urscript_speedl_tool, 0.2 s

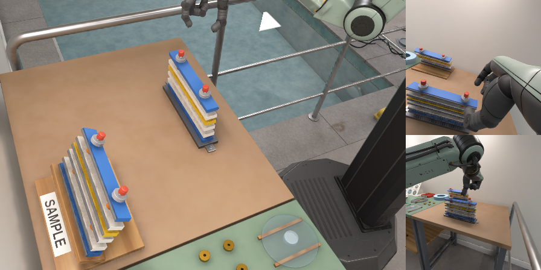R 50 583 892, -14 88 -46, -90 -31 -30, 38, tips 18 17 139, 20 95 140, 8 52 89, -14 48 79. Base. Camera 812, 7 75 66, 100 -9 0

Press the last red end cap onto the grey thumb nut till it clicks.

speedl(in_tool([0.002, -0.009, -0.007, -0.04, 0.01, 0.00]), a=5)
rq_move(170)
set_thumb([0.011, -0.005, 0.000])
set_index([0.000, 0.000, 0.000])
set_middle([0.000, 0.000, 0.000])
set_ring([0.000, 0.000, 0.000])
set_base([0.000, 0.000, 0.00])
